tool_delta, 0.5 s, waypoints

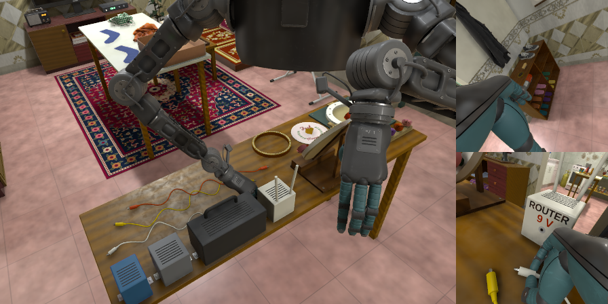R 37 894 828, 23 93 27, 77 0 -64, 2, tips 18 32 106, 19 54 107, 7 44 65, -10 41 57. L 179 427 376, 0 100 0, 26 0 96, 96, tips 15 12 123, 21 -106 124, 4 -106 125, -13 -107 122. Base. Camera 891, -4 64 77, 100 6 0

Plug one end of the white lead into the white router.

R513499474494501516498t500504498i501495497m500501498r500501499 L500500500 B500500500
